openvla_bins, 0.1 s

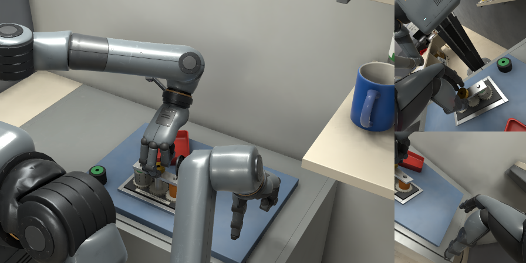R 102 157 1087, -1 81 59, 52 -50 70, 96, tips 17 -13 122, 29 106 123, 6 107 125, -13 40 67. L -84 70 1230, 0 81 58, 45 -52 73, 31, tips 17 -23 124, 26 -71 125, 6 -70 124, -13 -40 66. Camera 885, 1 -81 -59

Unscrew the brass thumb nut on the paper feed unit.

128 128 128 128 128 128 255 128 128 128 128 128 128 128 128 128 128 128 128 128 128 128 129 135 134 81 128 128 128 128 128 128 128 128 128 128 128 128
